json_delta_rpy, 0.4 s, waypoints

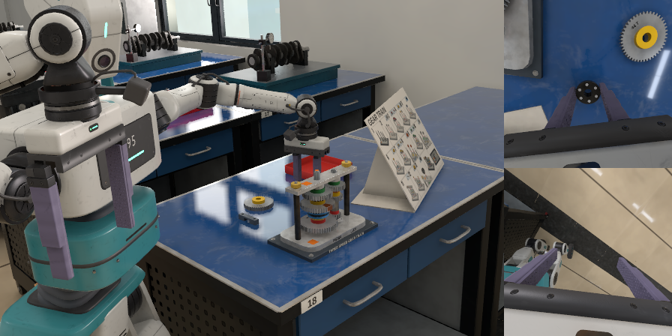R 333 -384 398, 0 0 -100, 0 -100 0, 128. L 317 673 42, -1 0 -100, -98 20 1, 49. Base. Camera 769 -944 731, -34 88 -34, 94 34 -6

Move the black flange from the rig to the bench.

{"right": {"position": {"x": -0.2, "y": -0.3, "z": -0.1}}, "left": {"position": {"x": 1.0, "y": -1.9, "z": -21.1}, "rotation": {"roll": 0.2, "pitch": -0.5, "yaw": -0.1}, "grip": 0.30}, "base": {"forward": -0.2, "left": 0.0, "turn_left": 0.0}}
